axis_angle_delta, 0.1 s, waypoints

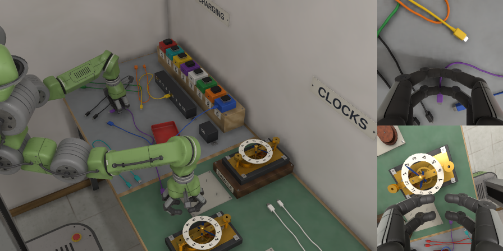R 432 -422 940, 0 0 -100, -94 34 0, 16, tips 18 -16 130, 18 16 130, -18 16 131, -18 -16 131. L 493 256 814, 8 1 -100, 9 -100 0, 0, tips 18 5 131, 18 -5 132, -18 -7 130, -18 8 130. Base. Camera 80 -1079 1966, 36 64 -68, 87 -50 -1

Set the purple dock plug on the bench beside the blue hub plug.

right position: 0.1 0.0 0.0; rotation: 0.56 0.78 0.26 0.1; gripper: 1.6; thumb: 0.0 0.0 0.1; index: 0.0 0.0 0.0; middle: 0.0 0.1 0.0; ring: 0.0 0.0 0.0
left position: 0.0 0.0 -1.2; rotation: -0.59 -0.04 -0.81 0.1; gripper: 0.0; thumb: 0.0 -1.9 -1.6; index: 0.0 3.0 -2.7; middle: 0.0 2.7 -2.3; ring: 0.0 -2.7 -2.3
base: 0.0 0.1 0.0
